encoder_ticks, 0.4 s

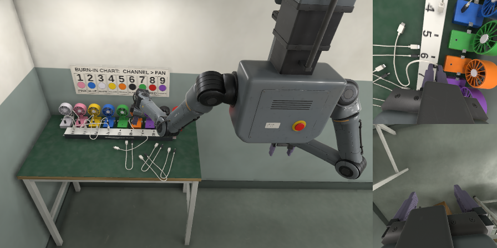R joints -25 26 -33 127 71 -96 -30, 219 -235 126, 0 0 -100, 0 -100 0, 94. L joints 18 24 18 63 -18 -79 81, 502 586 113, 5 26 -97, 100 -6 4, 11. Torso joints 599. Base. Camera -762 420 1133, 77 -9 -63, -7 -100 7
1767,2341,1676,3491,2850,950,1706,94,2255,2318,2251,2766,1849,1147,2964,11,599,0,0,2048

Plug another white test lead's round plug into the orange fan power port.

1768,2342,1675,3491,2850,950,1708,94,2224,2357,2160,2798,1805,1216,2945,0,598,0,0,2048
